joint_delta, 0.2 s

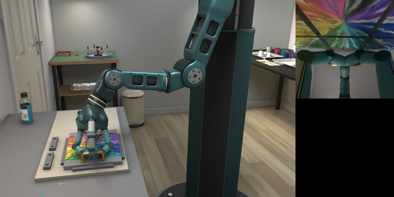R joints 52 14 84 14 -59 -127, 470 -291 745, 66 31 -69, -8 94 34, 2, tips 0 -7 132, 6 4 132, -12 7 134. Torso joints 613. Base. Camera 1083 67 1150, -90 -29 -32, -30 95 -1

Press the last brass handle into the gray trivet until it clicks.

R501501499498490499501t500511491i484491484m524486479 B500500500
